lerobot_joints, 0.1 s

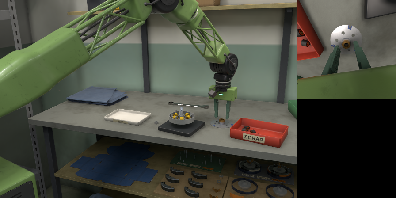R joints 13 61 72 0 47 -19, 1027 -231 30, 0 0 -100, -10 99 0, 39. Torso joints 725. Base. Camera -145 -722 511, 76 58 -30, 60 -80 -4
{"j1.pos": 13.4, "j2.pos": 60.9, "j3.pos": 71.8, "j4.pos": -0.1, "j5.pos": 47.5, "j6.pos": -19.2, "grip.pos": 37, "t1.pos": 725.0, "forward.pos": 0.0, "left.pos": 0.0, "turn_left.pos": 0.0}

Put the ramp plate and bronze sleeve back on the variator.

{"j1.pos": 13.5, "j2.pos": 61.6, "j3.pos": 72.0, "j4.pos": -0.1, "j5.pos": 46.6, "j6.pos": -19.2, "grip.pos": 37, "t1.pos": 725.0, "forward.pos": -0.1, "left.pos": 0.0, "turn_left.pos": 0.0}
